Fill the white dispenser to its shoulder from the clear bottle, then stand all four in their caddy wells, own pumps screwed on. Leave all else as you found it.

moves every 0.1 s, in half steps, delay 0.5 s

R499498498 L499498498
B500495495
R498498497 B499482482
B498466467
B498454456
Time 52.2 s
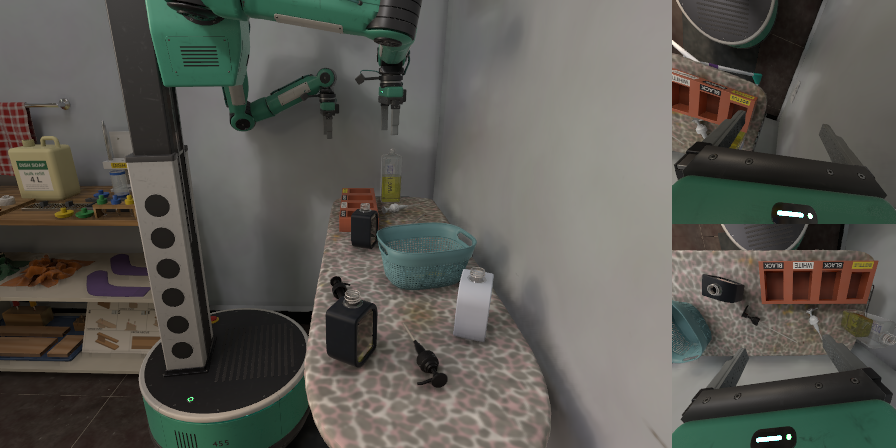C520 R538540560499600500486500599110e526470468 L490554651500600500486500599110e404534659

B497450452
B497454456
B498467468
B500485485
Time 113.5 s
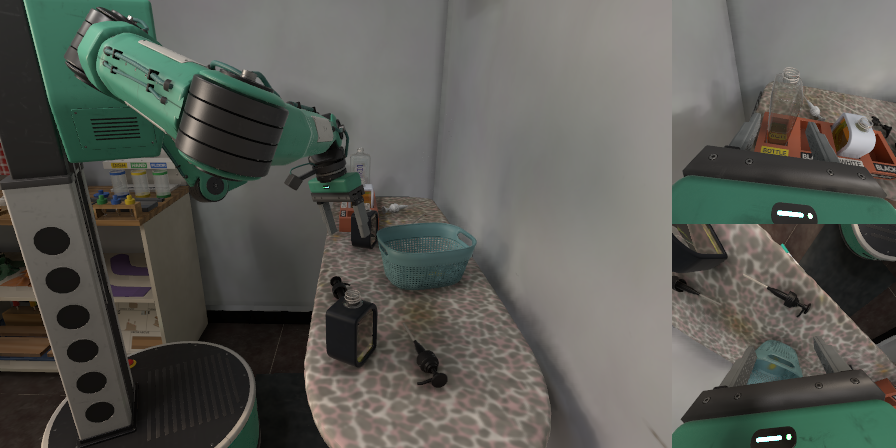C520 R504579442522597500425517564085e464505353 L506573620591542497497500400067e396579556

R495498407499472517500
R496498437498478513500
R496498467500486507500
R497498488499494503500
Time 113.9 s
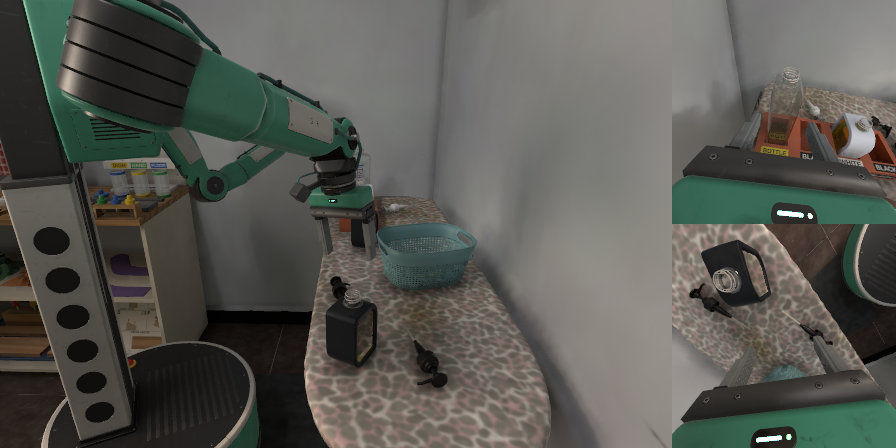C520 R504579416511599500413509549085e448491341 L506573620591542497497500400067e396579556

hold
hold
hold
hold
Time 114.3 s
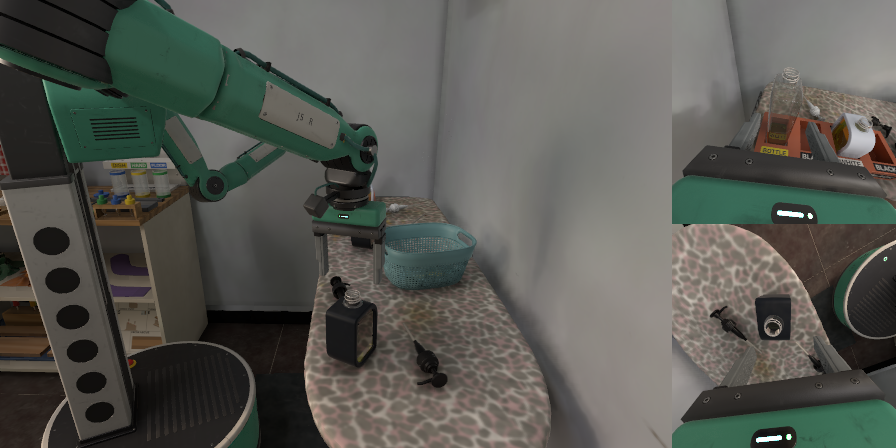C520 R504579398500600501406500533085e442485339 L506573620591542497497500400067e396579556

hold
R497496502
R498496504
hold
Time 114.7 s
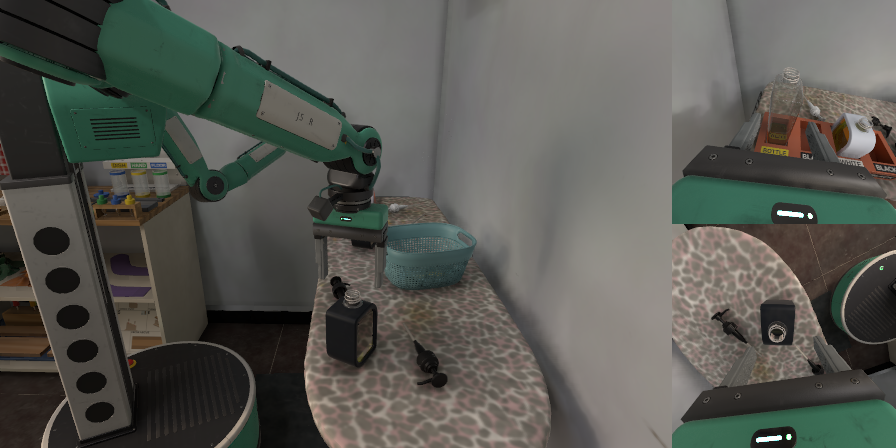C520 R503579397500600501405499532085e442485339 L506573620591542497497500400067e396579556

hold
hold
R499498494500508500500
R500500488500518500500
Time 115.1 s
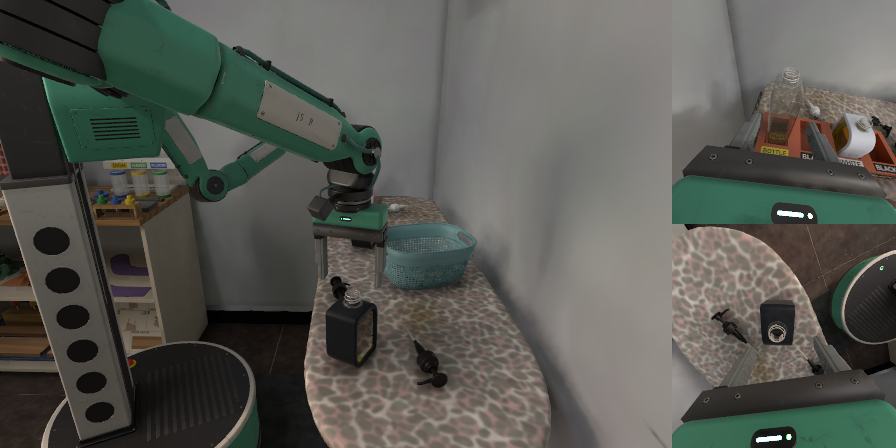C520 R503579398500600500405500532085e442485339 L506573620591542497497500400067e396579556

R501506483500526500500
R501514483500528500500
R502540487500520500500
R500564493499510498500
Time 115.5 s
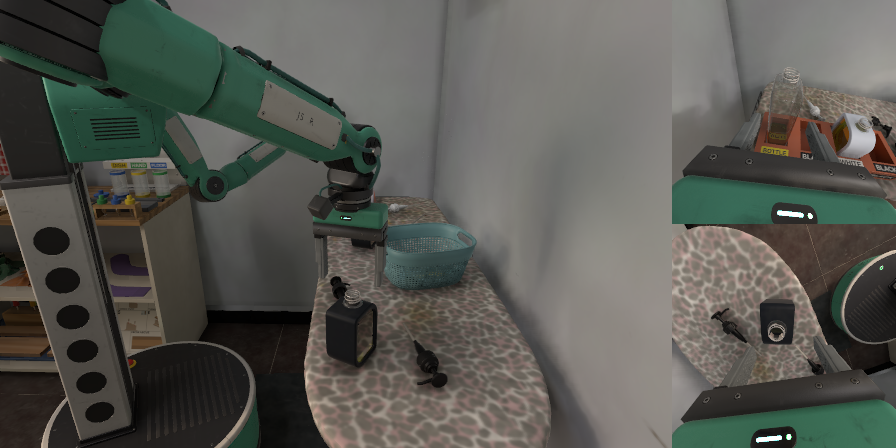C520 R503579398500600500405500532085e442485339 L506573620591542497497500400067e396579556

R499574498
R498566501
R497544502500500500500
R498522501
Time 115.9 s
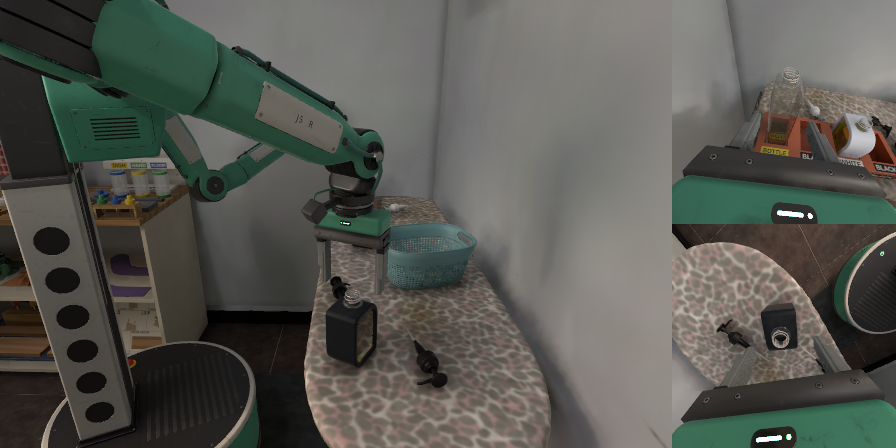C520 R504581394499600501413499549085e442485339 L506573620591542497497500400067e396579556

hold
hold
R497498499500500500467
hold
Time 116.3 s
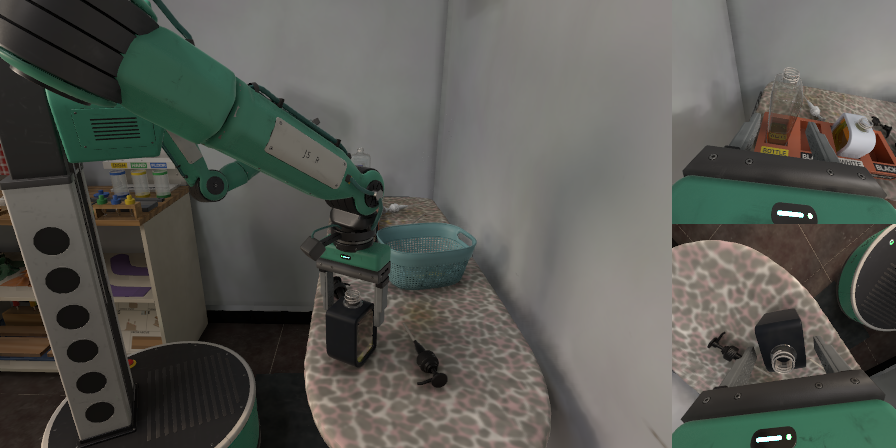C520 R504596394500600500414500551085e447491341 L506573620591542497497500400067e396579556

hold
hold
hold
hold
